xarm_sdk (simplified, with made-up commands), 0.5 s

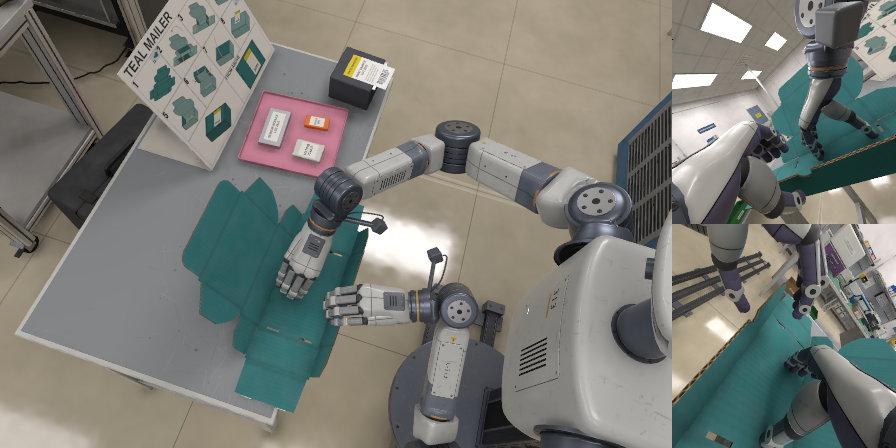R 540 -63 16, 19 1 -98, 3 100 2, 91, tips 14 -8 124, 19 99 125, 4 98 126, -12 100 122, -28 99 105. L 444 -3 69, 63 18 -76, -72 -22 -65, 56, tips 18 -10 124, 21 -80 125, 4 -80 125, -12 -80 122, -27 -83 109. Base. Camera 435 288 994, 7 -44 -89, -95 -30 7
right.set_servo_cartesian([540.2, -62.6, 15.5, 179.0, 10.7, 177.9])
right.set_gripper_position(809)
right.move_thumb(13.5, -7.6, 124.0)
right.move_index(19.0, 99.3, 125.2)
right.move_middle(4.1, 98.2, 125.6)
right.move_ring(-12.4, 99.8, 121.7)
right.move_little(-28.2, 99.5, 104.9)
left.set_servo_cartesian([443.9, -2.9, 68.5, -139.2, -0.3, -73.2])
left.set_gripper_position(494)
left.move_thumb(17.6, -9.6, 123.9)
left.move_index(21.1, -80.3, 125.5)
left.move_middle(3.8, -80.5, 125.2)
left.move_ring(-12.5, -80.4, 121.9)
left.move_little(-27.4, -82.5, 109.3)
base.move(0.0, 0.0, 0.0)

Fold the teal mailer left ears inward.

right.set_servo_cartesian([540.4, -64.3, 2.3, 178.9, 10.0, 178.1])
right.set_gripper_position(676)
right.move_thumb(14.6, -3.3, 125.1)
right.move_index(20.5, 97.4, 125.5)
right.move_middle(4.1, 98.1, 125.5)
right.move_ring(-12.5, 99.6, 121.7)
right.move_little(-28.2, 99.2, 104.5)
left.set_servo_cartesian([440.3, 42.3, 59.2, -156.2, -4.1, -82.2])
left.set_gripper_position(462)
left.move_thumb(15.0, -12.9, 124.0)
left.move_index(21.1, -80.4, 125.4)
left.move_middle(3.9, -80.6, 125.1)
left.move_ring(-12.4, -80.6, 121.9)
left.move_little(-27.3, -82.8, 109.3)
base.move(-0.1, 0.0, 0.0)
